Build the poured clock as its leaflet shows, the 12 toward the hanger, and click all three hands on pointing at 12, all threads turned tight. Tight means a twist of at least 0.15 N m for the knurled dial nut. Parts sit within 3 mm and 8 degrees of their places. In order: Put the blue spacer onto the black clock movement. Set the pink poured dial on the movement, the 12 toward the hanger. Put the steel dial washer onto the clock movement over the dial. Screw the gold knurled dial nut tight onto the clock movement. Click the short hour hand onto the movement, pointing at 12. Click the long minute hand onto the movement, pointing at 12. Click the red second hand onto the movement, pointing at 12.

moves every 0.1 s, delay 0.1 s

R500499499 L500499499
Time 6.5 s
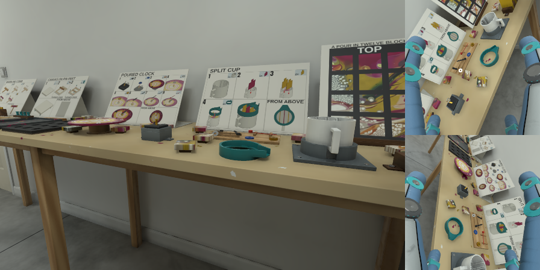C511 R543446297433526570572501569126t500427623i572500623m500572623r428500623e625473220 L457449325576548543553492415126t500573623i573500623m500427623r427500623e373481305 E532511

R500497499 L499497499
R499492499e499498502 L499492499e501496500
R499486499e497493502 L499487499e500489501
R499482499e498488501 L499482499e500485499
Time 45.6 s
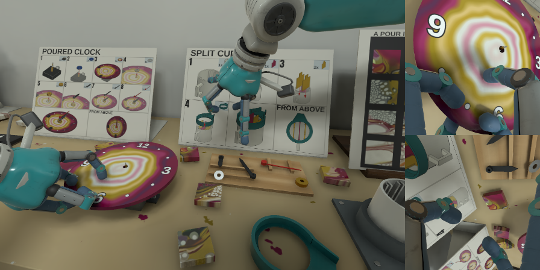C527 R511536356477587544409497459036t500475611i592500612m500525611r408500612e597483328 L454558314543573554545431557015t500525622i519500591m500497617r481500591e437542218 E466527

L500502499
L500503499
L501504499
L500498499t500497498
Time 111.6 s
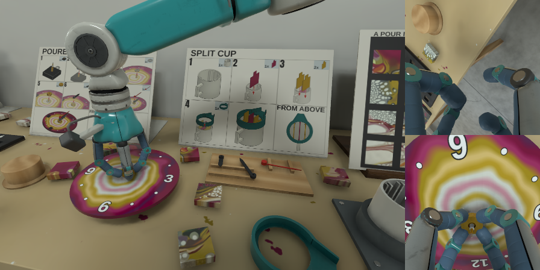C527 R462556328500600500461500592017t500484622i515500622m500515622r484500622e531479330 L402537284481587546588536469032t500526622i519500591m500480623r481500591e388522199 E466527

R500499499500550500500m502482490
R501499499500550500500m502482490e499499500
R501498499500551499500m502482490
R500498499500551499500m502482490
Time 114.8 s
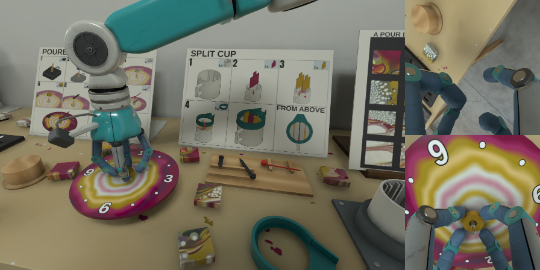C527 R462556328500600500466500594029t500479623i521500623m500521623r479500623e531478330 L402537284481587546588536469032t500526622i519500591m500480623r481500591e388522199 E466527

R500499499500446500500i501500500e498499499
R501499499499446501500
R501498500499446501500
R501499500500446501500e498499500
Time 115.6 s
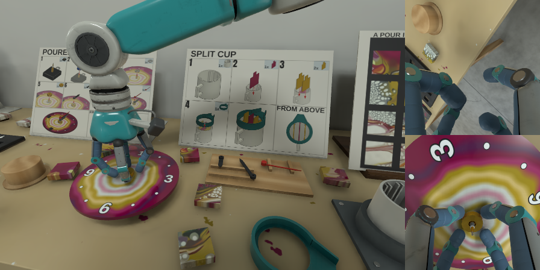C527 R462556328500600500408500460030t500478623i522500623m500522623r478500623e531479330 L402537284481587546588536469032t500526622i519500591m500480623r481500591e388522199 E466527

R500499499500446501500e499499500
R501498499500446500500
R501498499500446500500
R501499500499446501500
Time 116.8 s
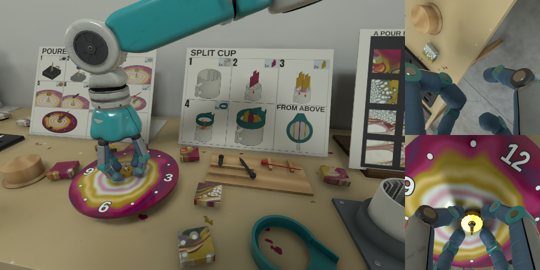C527 R462556328500600500597500474030t500478623i522500623m500522623r478500623e531479330 L403536284481587546588536469032t500526622i519500591m500480623r481500591e388522200 E466527

hold
hold
hold
R499499500t500505500i496500500m500496500r504500500
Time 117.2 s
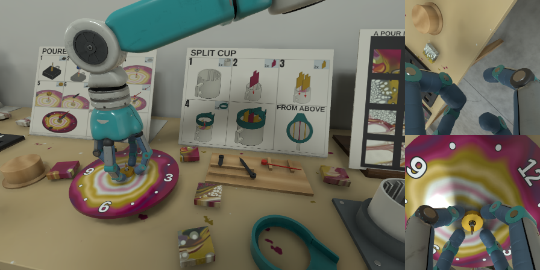C527 R462556328500600500600500491030t500478623i522500623m500522623r478500623e531479330 L402536284481586546588536469032t500526622i519500591m500480623r481500591e388522200 E466527

R499500500
Ri496500500m500496500r504500500
R500499499500501500500t500504500i496500500m500495500r505500500
R500498499500504500500t500499500i496500500m500501500r505500500
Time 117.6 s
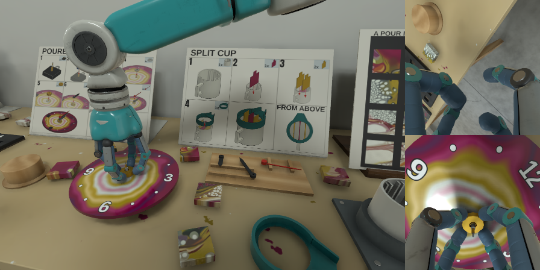C527 R462556328500600500600500491023t500483623i519500623m500519623r481500623e531479330 L402536284481587546588536469032t500526622i519500591m500480623r481500591e388522200 E466527

R500498499500510500500t500503499i495500498m500494498r505500498
R500499500500526500500t500510495i487500493m500485493r513500493e501498500
R501499500500542500500t500515492i479500488m500478488r520500488
R501498499501550500500t500514492i479500487m500478487r520500487
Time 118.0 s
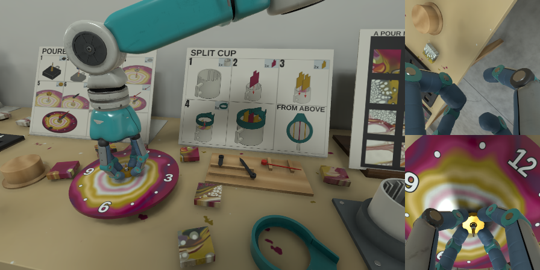C527 R462556328500600499593500463019t500485622i517500622m500518623r484500623e531479330 L402536284481587546588536469032t500526622i519500591m500480623r481500591e388522199 E466527

R500498499501551499500i480500488r520500488e498499499
R500498499500550499500r519500489
R500498499500550500500
R500499499501550500500i480500489e499499500
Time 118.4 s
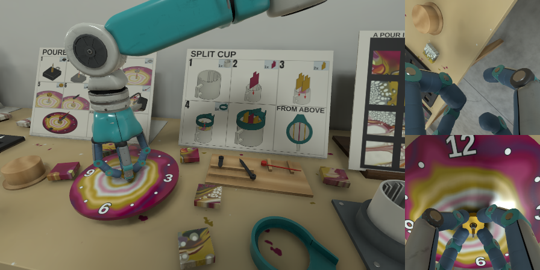C527 R462557328500600500541500409018t500485622i516500622m500517622r485500622e531480330 L402537284481587546588536469032t500526622i519500591m500480623r481500591e388522199 E466527

R500498499501551499500
R500498498500550500500
R500498499500550500500
R500499499500551500500e499498500
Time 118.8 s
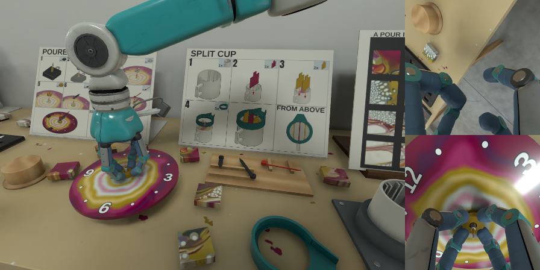C527 R462557328500600500467500406018t500485622i516500622m500517622r485500622e531479330 L402537284481587546588536469032t500526622i519500591m500480623r481500591e388522199 E466527

R500499499501551499500
R500498499501550499500
R499498499500551500500
R499498499500551500500e501499500
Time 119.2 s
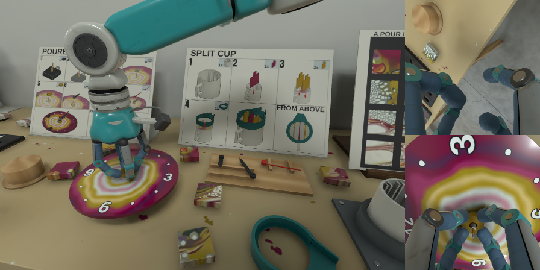C527 R462556328500600500410500456018t500485622i516500622m500516622r485500622e531479330 L402537284481587546588536469032t500526622i519500591m500480623r481500591e388522199 E466527

R499498499501551500500
R499498499501551500500
R499498499500550500500
R499499499500551500500e498498499
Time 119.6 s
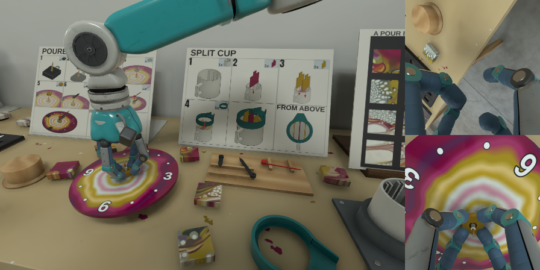C527 R462556328500600500405500531018t500485622i516500622m500516622r485500622e531479330 L402536284481587546588536469032t500526622i519500591m500480623r481500591e387522200 E466527

R499499500501551500500
R499499500501550500500
R500499500500550500500
R500499500500551500500e499499500
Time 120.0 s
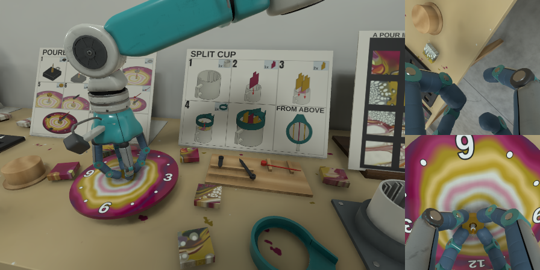C527 R462557328500600500452500588018t500485622i516500622m500516622r485500622e530479330 L402537284481586546588536469032t500526622i519500591m500480623r481500591e388522199 E466527

R500499500501551500500
R499498500501550500500
R500498500500551500500
R500498500500552500500e498499500
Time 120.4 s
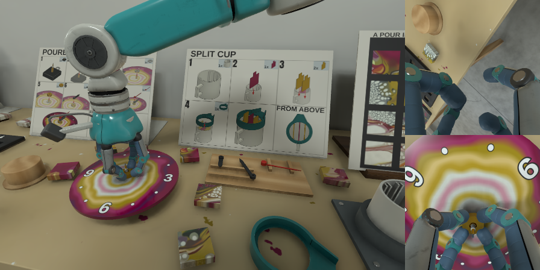C527 R462557327500600500527500596018t500485622i516500622m500516622r485500622e530479330 L402537284481587546588536469032t500526622i519500591m500480623r481500591e388522199 E466527

R500499500501551499500
R500498500501550499500
R500498500500547500500
R500498500500530500500
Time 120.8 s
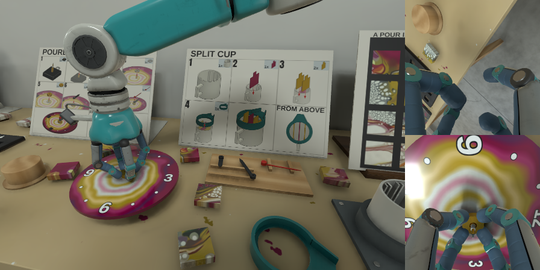C527 R462557328500600500586500551018t500485622i516500622m500517622r485500622e530479329 L402537284481587546588536469032t500526622i519500591m500480623r481500591e388522199 E466527

hold
R500499499501502500500
hold
hold
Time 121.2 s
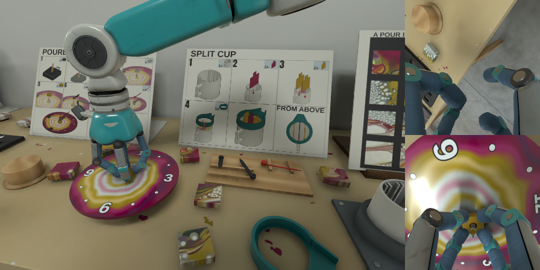C527 R462557328500600500594500535018t500485622i516500622m500517622r485500622e530479329 L402537284481586546588536469032t500526622i519500591m500480623r481500591e388522199 E466527

R500498500500498500500t500510495i485500493m500484492r514500493
R500498500500496500500t500504498i495500498m500494498r505500498
R501498499500494500500t500499500i501500500m500501500r499500500e498497500
R501498499500488500500t500498500i502500500m500502500r498500500
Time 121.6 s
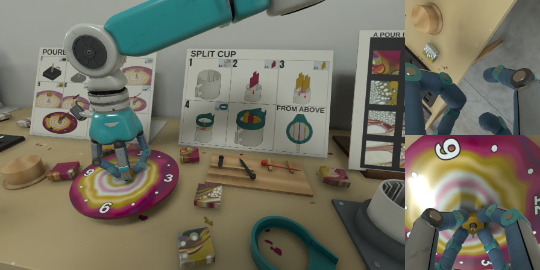C527 R462557328500600500592500538019t500485622i517500622m500518623r484500622e530479329 L402537284481586546588536469032t500526622i519500591m500480623r481500591e388522199 E466527

R501498500499471501500t500497500i503500500m500503500r497500500
R501498500499455501500m500502499
R501497499500449500500r499500499e500499500
R500497499500447500500t500499500m500500499
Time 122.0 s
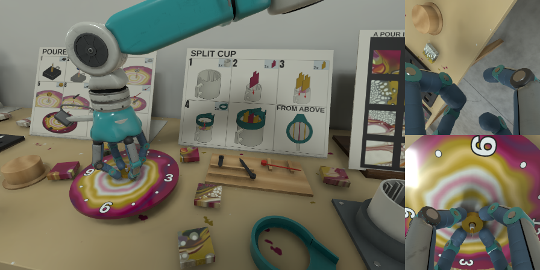C527 R462556328500600500562500578025t500482622i520500623m500521622r481500623e531479330 L402537284481587546588536469032t500526622i519500591m500480623r481500591e388522199 E466527

R500498499500446501500t500498500i501500500m500501500r498500500
R501499499499446501500t500497500i502500500m500501501r498500501e499499500
R502499499500447500500
R500498499500446501500t500498501r499500501
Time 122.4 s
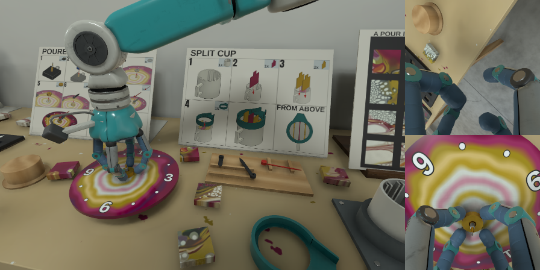C527 R462556328500600500486500599029t500479622i521500623m500521622r479500622e531478330 L402536284481586546588536469032t500526622i519500591m500480623r481500591e387522199 E466527

R500499499499446500500
R501499500500447500500r499500500e500500500
R501499499500446501500
R500498500500446501500
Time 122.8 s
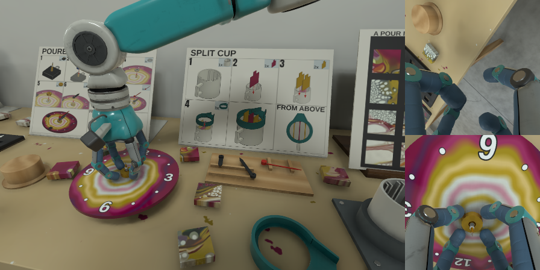C527 R462556328500600500418500558031t500478623i522500623m500522623r478500623e531478330 L402536284481587546588536469032t500526622i519500591m500480623r481500591e388522199 E466527

R500498500499446500500e498499499
R501499499499446500500
R500498499500446501500
R501499499500447501500
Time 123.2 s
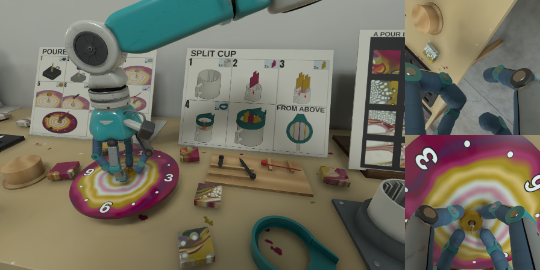C527 R462556328500600500402500479031t500478623i522500623m500522623r478500623e531479330 L402537284481586546588536469032t500526622i519500591m500480623r481500591e388522199 E466527

R501499499500447501500e498499500
R501499499500446500500
R500498500500446500500
R500498499499447501500
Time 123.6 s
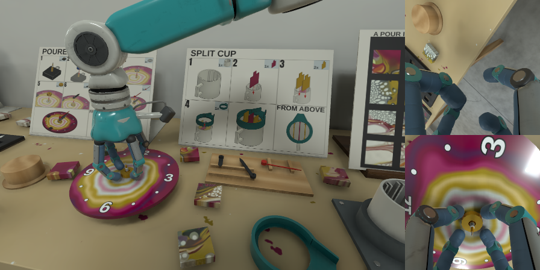C527 R462556328500600500448500414031t500478623i522500623m500522623r478500623e531479330 L402537284481587546588536469032t500526622i519500591m500480623r481500591e388522199 E466527

R501498499499446501500e499499500
R501499499500446501500
R500499499500447501500
R500499499500446500500
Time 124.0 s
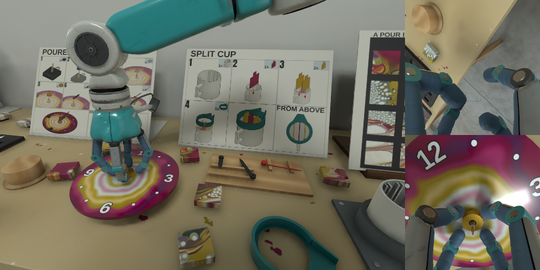C527 R462556328500600500526500404030t500478623i522500623m500522623r478500623e531479330 L402537284481586546588536469032t500526622i519500591m500480623r481500591e388522199 E466527

R501498500500446501500e498498500
R501498499500451501500
R501498499500469500500
R500499499500489500500
